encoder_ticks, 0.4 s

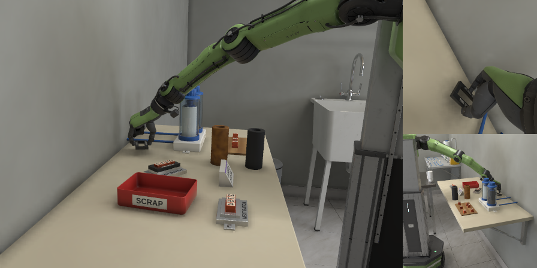R joints -55 63 29 13 99, -57 -824 39, -28 -20 -94, 56 -83 0, 24, tips 15 19 124, 15 72 125, 6 44 63, -10 42 56. Torso joints 806. Base. Camera 976 -188 376, -90 -36 -24, -37 93 4
1417,2767,2383,2199,3177,24,15,19,124,15,72,125,6,44,63,-10,42,56,806,0,0,2048

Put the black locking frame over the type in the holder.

1429,2761,2379,2195,3165,10,16,32,122,16,60,123,6,45,63,-10,43,56,854,0,0,2048
